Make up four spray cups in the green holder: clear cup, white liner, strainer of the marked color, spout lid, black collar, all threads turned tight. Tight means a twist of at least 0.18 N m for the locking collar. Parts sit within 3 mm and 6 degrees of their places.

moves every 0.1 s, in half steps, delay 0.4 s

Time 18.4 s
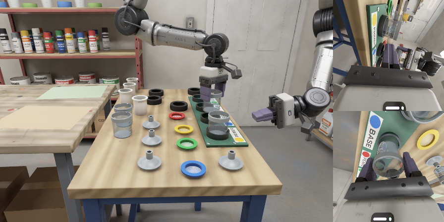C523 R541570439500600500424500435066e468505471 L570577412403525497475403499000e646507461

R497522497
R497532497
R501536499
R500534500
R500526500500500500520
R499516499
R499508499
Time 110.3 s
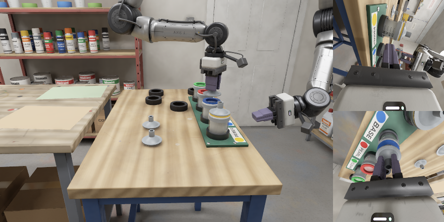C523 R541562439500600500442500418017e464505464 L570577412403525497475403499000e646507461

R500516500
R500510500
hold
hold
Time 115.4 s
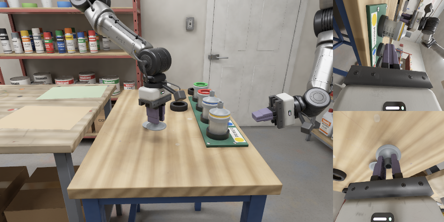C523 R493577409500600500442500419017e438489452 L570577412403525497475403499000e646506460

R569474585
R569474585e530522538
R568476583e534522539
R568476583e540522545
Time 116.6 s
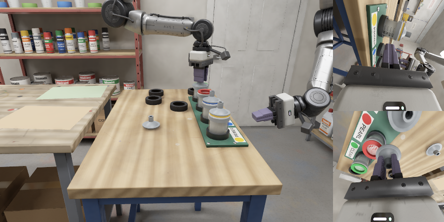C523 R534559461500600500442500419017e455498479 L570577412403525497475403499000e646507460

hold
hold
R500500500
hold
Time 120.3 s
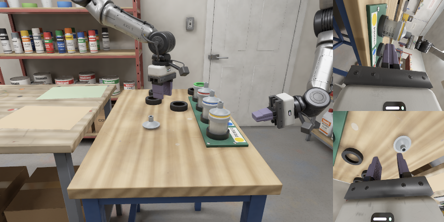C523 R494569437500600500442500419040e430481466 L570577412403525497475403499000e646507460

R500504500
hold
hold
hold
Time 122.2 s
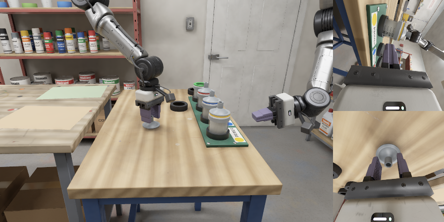C523 R486588431500600500442500419038e435486463 L570577412403525497475403499000e646507460

hold
hold
R503482503
R509464511
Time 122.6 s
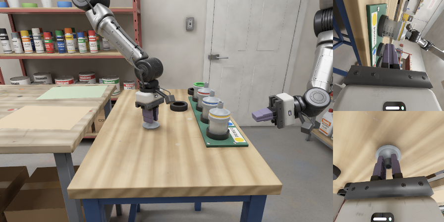C523 R486589431500600500442500419017e435486463 L570577412403525497475403499000e646507460

R521448527e481480509
R537444545
R553446564
R563452576
R569460582
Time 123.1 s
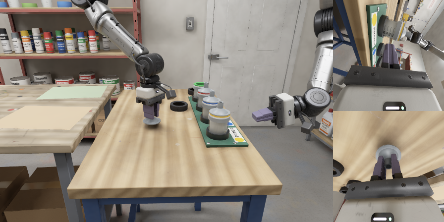C523 R487584433500600500442500419016e434485463 L570577412403525497475403499000e646507460

R569466582
R569470582
R568472583
R569472582
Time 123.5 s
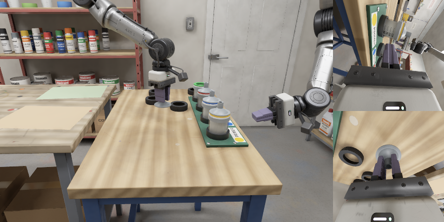C523 R498573446500600500442500419016e432483469 L570577412403525497475403499000e646507460

R569472582
R569474582
R569474585e549514550
R569476585
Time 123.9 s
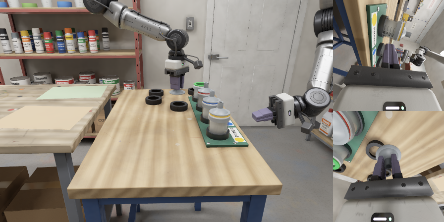C523 R512567464500600500442500419016e439486480 L570577412403525497475403499000e646507460

R567482580
R558492569
R548502557
R529512537
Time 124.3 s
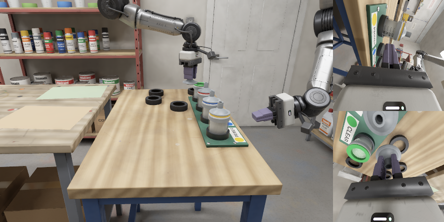C523 R526561481500600500442500419016e448489492 L570577412403525497475403499000e646507460

R517516520
R506512508
hold
hold
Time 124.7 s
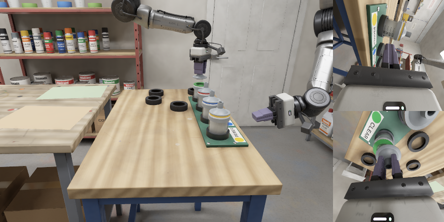C523 R538560495500600500442500419016e459491501 L570577412403525497475403499000e646506460

hold
hold
hold
hold
R499512499
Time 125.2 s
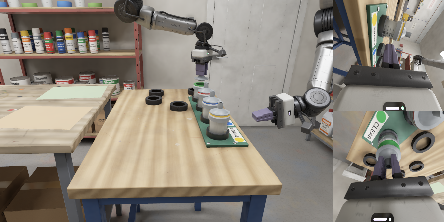C523 R539562496500600500442500419016e461492503 L570577412403525497475403499000e646506460

R497524500
R500528500
R500524500500500500523
R501518499
R500510500
hold
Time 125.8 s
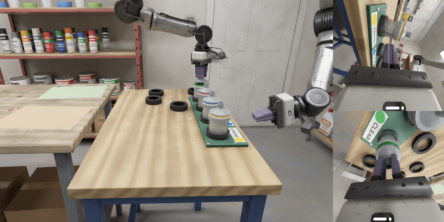C523 R539565496500600500442500419016e461492502 L570577412403525497475403499000e646507460

R500504500
hold
hold
hold
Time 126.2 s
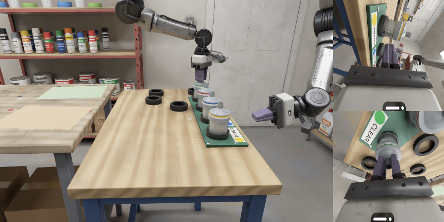C523 R539568497500600500442500419019e462493502 L570577412403525497475403499000e646506460

hold
R500486500 L497502519
R500472503500496500500 L492502541
R499454510501478501500 L486504571
R499444518501460501540e483498489 L483504587
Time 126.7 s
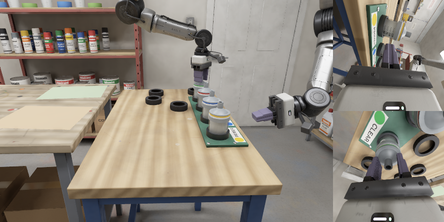C523 R539568496500600500442500419039e463493502 L570577412403525497475403499000e646507460

R497446536500452500540e483498489 L479504603
R497460554500450500540 L478504610
R496486570500448500540 L477504617e499488569
R495510574500448500540 L478504616499500499500
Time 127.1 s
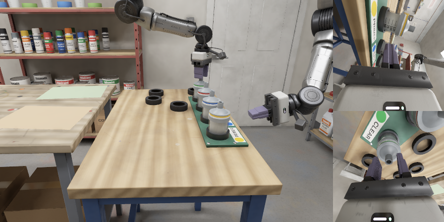C523 R539563497500600500447500415039e461492502 L568577420403525497475403499000e647506466

R495528571500450500540 L478504613
R495536568500450500532 L477504614
R496544564500450500500 L477504614
R497552557500450500500 L477504614e477484561
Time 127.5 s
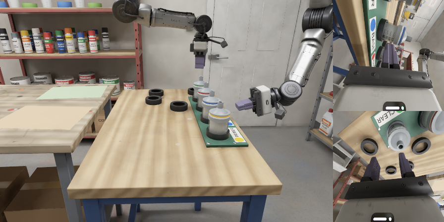C523 R538555507500600500480500402053e459491501 L564578442403525497475403499000e647505480

R498560547500450500500 L477504614
R498564538501452499500 L478504610
R497560524501454501500 L482504597
R498550514501460501500 L484504577
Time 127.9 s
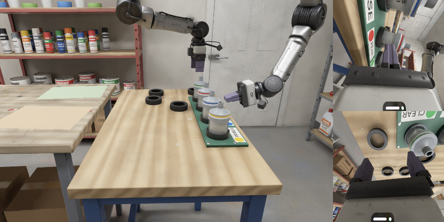C523 R537562522500600500517500401089e462493501 L559579466403526497474403500000e643501495

R502536504500470500500 L490502553
R499524501501480499500 L492500536
R500512500 L497502519
hold
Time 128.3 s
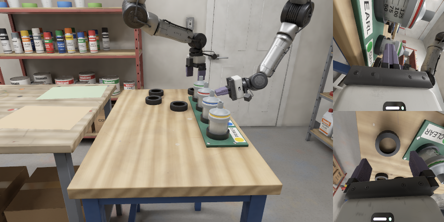C523 R536575530499600499550500413094e468497498 L554580488403526497474403500000e637498507

R501498499500500500500
R500498500
R500502500e505504494
R501520501e515508492
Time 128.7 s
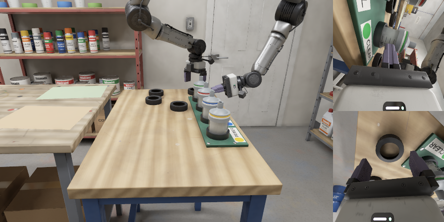C523 R536580531500600500563500422094e471499496 L552580497403526497474403500000e634496511

R501540499
R500550500
R501548499501500501475
R501538499
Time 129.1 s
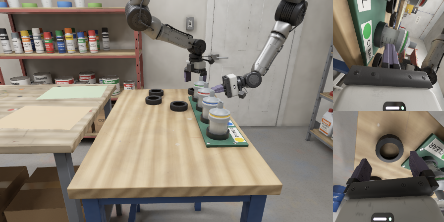C523 R537580531500600500563500423094e471500496 L552580497403526497474403500000e634496511

R500524500500500500500
R499510501
hold
R500500500
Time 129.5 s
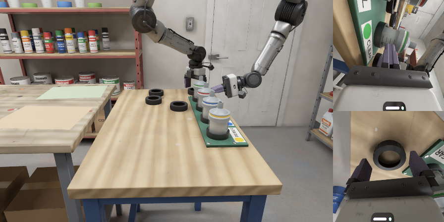C523 R537590531500600500563500423094e477501495 L552580497403526497474403500000e633496511

hold
hold
hold
R500482500500498500500
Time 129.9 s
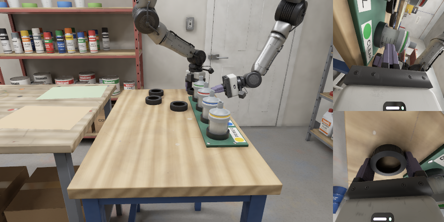C523 R537593531500600500563500423075e479502495 L553580497403526497474403500000e633496511

R500458500500492500500
R500432500500466500500
R500412500500438500500
R501396499500422500500e469504469
R500388500500420500500e476506467
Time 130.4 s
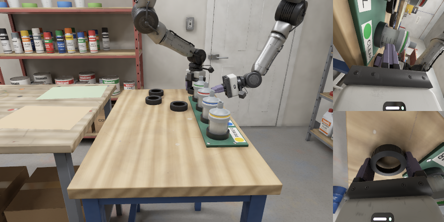C523 R537590530500600500564500423075e478502495 L553580497403526497474403500000e633496511

R500384497500418500500e486506468
R500384494500418500500e494508471
R502386486500418500500
R502388474500420500500e497504486
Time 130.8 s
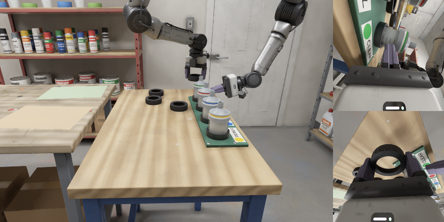C523 R537571530500600500591500458075e470501491 L552580497403526497474403500000e634496511

R504396455499420501500e482490505
R503408438499418501500e474484517
R506434416499418499500e480492495
R507462401499420499500e495512449
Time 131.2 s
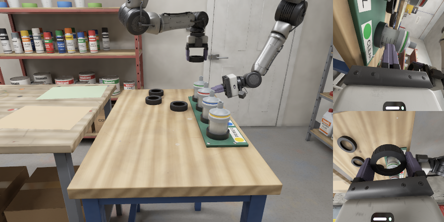C523 R537547528500600500599500514075e468503484 L553580497403526497474403500000e634496511

R508508396499420499500e510526406
R507550409500420500500e513526385
R504584436500418500500e515518389
R503598464500420500500
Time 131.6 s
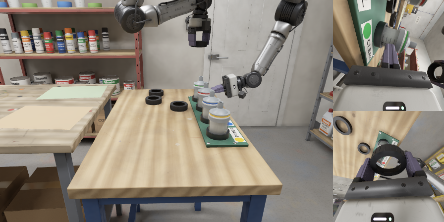C523 R538530514500600500575500566075e464501484 L552580497403526497474403500000e634496511

R502594483500428500500
R500578492500438500500
R500556497500452500500
R500536500500468500500
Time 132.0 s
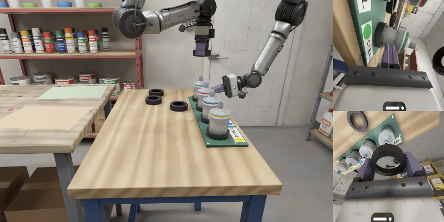C523 R539542498500600500526500597075e466506463 L552580497403526497474403500000e634496511

R501518501503484500500
hold
R499500501500500500500
R499498501
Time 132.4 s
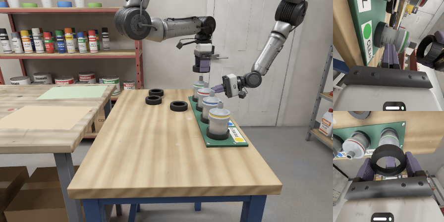C523 R539557496500600500485500599075e472507450 L553580497403526497474403500000e634496511

hold
hold
hold
R501510501 L497500500
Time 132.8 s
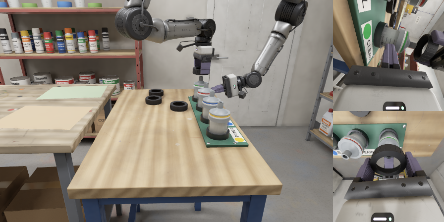C523 R539558496500600500480500598075e473507449 L553580497403526497474403500000e634496511

R503520503 L494500500
R503532503 L494502500
R500540500 L494502500
R501542499 L493502499
R501538499 L493502499
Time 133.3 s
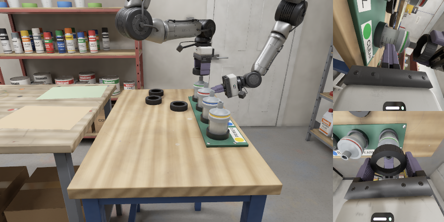C523 R539560497500600500480500598075e473507449 L552580497403526497474403500000e634496511

R500532500 L494502500
R499526501 L494500500
R500520500 L494500500
R500514500 L494502500
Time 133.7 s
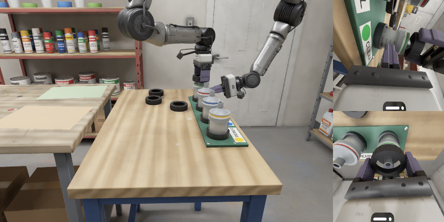C523 R540568497500600500480500598075e474508449 L551581497403526497474403500000e632497510

R500508500 L494502500
R500504500 L493502499
R500504500
hold
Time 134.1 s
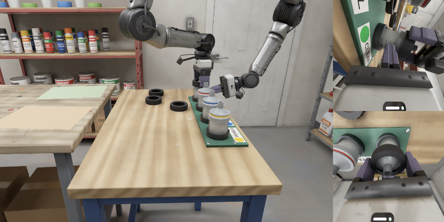C523 R540573497500600500480500598075e475508449 L550581497403526497474403500000e631497510

hold
hold
hold
R500504500500522500500 L494500500
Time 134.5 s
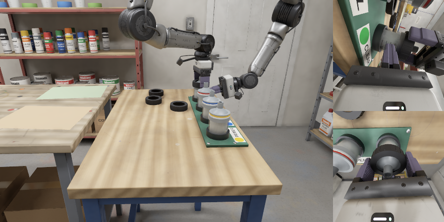C523 R539573497500600500481500598075e475508449 L549581497403526497474403500000e630497510

R500504500500548500500 L489502501
R499504499499578501500 L486502501
R500504497500600500500 L489504501
R501506499500612500500 Le497506492
R501506499500614500500
R501506499500614500500
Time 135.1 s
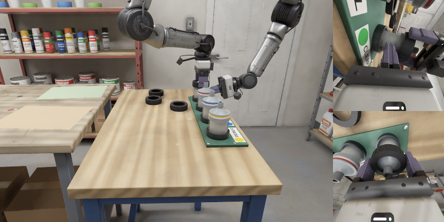C523 R539573497500600500503500600075e473508452 L547581497403526497474403500000e629498510

R501506499500614500500
R501506499500614500500
R501506499500614500500
R501506499500614500500
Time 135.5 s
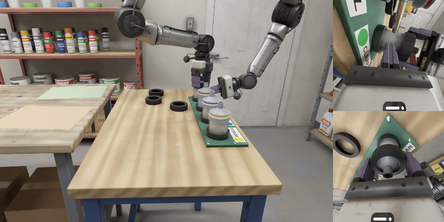C523 R539573497500600500572500569075e466505466 L547581497403525497475403500000e630498509

R501506499500614500500
R503506500500614500500
R503506500500614500500
R503506500500614500500
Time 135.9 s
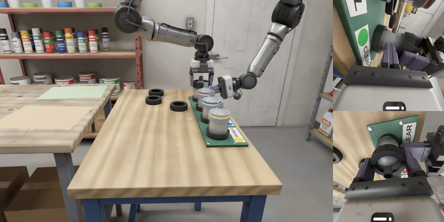C523 R539574496500600500600500495075e463502481 L547582497403525497475403499000e630498509

R503506500500614500500
R503506500500614500500
R503506500500614500500
R503506500500614500500
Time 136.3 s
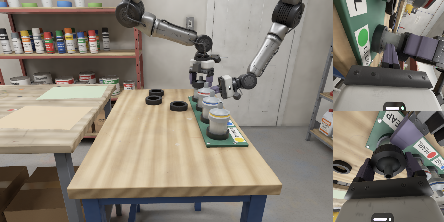C523 R539574497500600500566500424075e463496496 L547582497403525497475403500000e630498509

R503506500500614500500
R504506498500614500500
R504506498500614500500
R504506498500614500500
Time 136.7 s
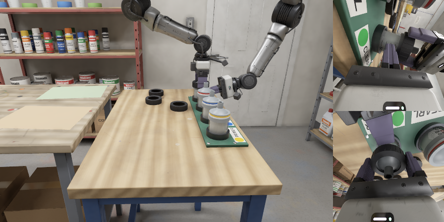C523 R539574497500600500491500400075e468490511 L547582497403525497475403500000e630498509

R504506498500610500500
R503506497500594500500
R501506499500572500512 L493502499
R501506499500548500500 L500500500
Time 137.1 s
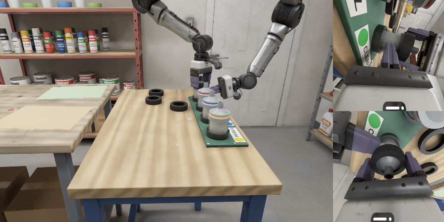C523 R539574497500600500421500438075e477482524 L547582497403525497475403500000e630498509

R501506499500528500500 L510498501
R501506499500514500500 L511496499
hold
hold
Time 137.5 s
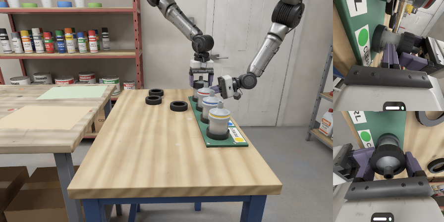C523 R539574497500600500400500494075e489474534 L547582497403526497474403500000e630498509

hold
hold
hold
hold
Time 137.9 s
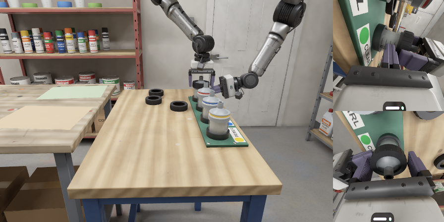C523 R539575497500600500400500503087e493473535 L549581496403526497474403500000e631498509

R500500500500478500500
R500500500500452500500e459522479
R499500499500422500500
R499500499500402500500
R500500500500392500500
R500500500500392500500
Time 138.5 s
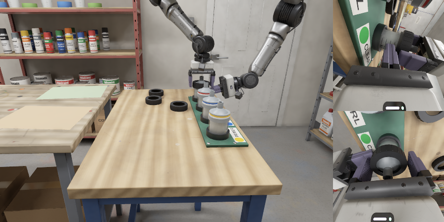C523 R539575497500600500400500493087e492474534 L549581497403526497474403500000e631498509

R500500500500392500500
R500500500500390500500
R500500500501390499500
R500500500501390499500e463536428
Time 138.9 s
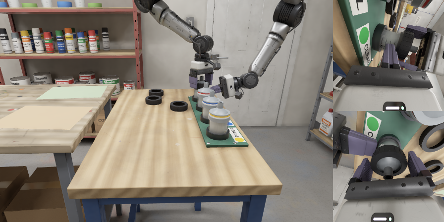C523 R539575497500600500428500430087e479481526 L549581497403526497474403500000e631498510

R500500500500392500500
R500502500500392500500
R500502500500390500500
R499500499501390501500
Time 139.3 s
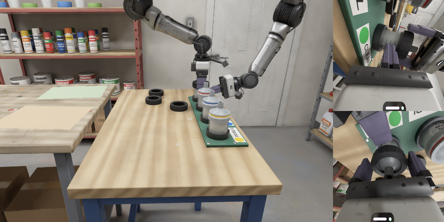C523 R539574497500600500499500400087e470489513 L549581497403526497474403500000e631498510

R501498499501390501500
R501500499500390500500
R500500500501392499500
R500500500500392500500
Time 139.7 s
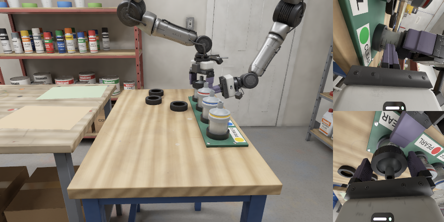C523 R539574497500600500571500429087e464495499 L549581497403526497474403500000e631497509

R501500499500390500500
R501500501500390500500
R500500500501392501500
R500500500501390501500
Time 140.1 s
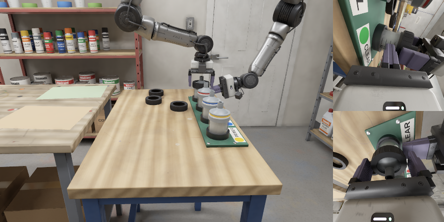C523 R539574497500600500600500500087e463500485 L549581497403526497474403500000e631497509

R501500499500390500500
R500500500501390499500
R500500500501392501500
R501500499501394501481
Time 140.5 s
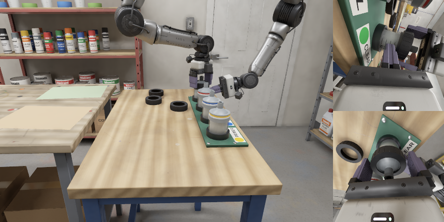C523 R539574497500600500570501571087e465504471 L549581497403526497474403500000e631497509

R501500499501412501500
R500500500500436500500
R499498501500466500500 L493502502
L489504501
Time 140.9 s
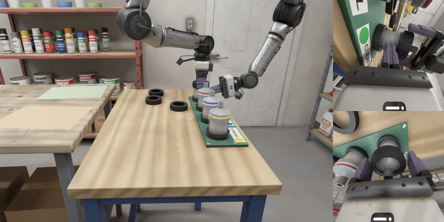C523 R539574497500600499498501600087e472507456 L549581497403526497474403500000e631497509

R500502500 L484506499
R500504500 L486506501
R503502500501502499504 L489504501
hold
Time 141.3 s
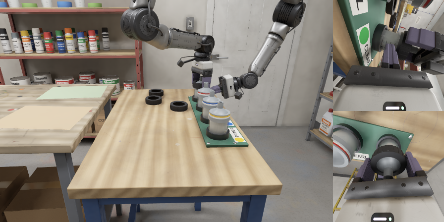C523 R539574497500600499459501591075e478508446 L548581497403526497474403500000e631498509

hold
hold
hold
hold
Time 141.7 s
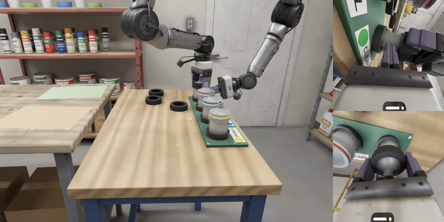C523 R539574497500600500460500592075e478508446 L547582497403525497475403499000e629498509

hold
R504502501500524500500 L489504501
R504504501500550500500
R504504501501580499500 L487504499
R504504501501602499500
R504504501501614499500
R504504501501616499500
